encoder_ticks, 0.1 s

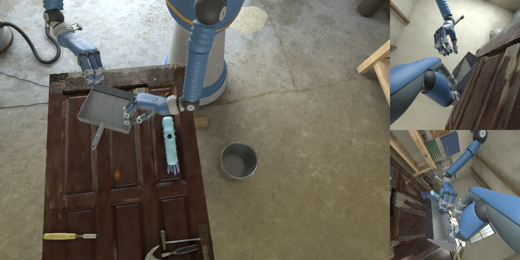R joints 109 20 24 76 67 -51 -173, 819 -61 1031, 51 51 -69, -21 85 48, 35, tips 26 44 198, 37 105 200, 7 105 200, -22 106 194. L joints 108 2 -10 87 -57 70 -12, 837 183 939, 69 -23 -69, -18 86 -47, 0, tips 27 -61 197, 37 -84 199, 7 -86 201, -22 -80 192. Torso joints 354. Camera 1078 650 2160, -30 -15 -94, -60 80 6
3289,2279,2320,2915,2809,1468,82,35,26,44,198,37,105,200,7,105,200,-22,106,194,3277,2073,1939,3043,1396,2840,1906,0,27,-61,197,37,-84,199,7,-86,201,-22,-80,192,354

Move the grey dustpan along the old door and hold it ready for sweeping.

3289,2279,2319,2915,2809,1469,82,35,26,44,198,37,105,200,7,106,200,-22,106,194,3257,2092,1904,2993,1266,2910,1955,0,30,-91,185,36,-66,191,8,-71,193,-21,-80,192,354
